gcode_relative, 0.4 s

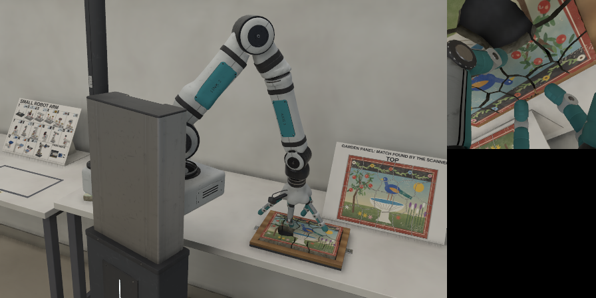R 416 -235 65, 25 5 -97, 95 20 25, 56, tips 0 -36 147, 112 -37 129, 21 29 147, -21 29 147, -113 -37 129. Base. Camera -769 -754 746, 77 54 -33, 59 -80 5

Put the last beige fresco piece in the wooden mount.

G91 G1 X-6.7 Y56.6 Z4.4 A-0.9 B2.5 C1.1 S72.2
M100 (thumb) 0.0 -8.2 0.0
M100 (middle) 5.3 7.3 0.1
M100 (ring) -4.4 7.1 0.1
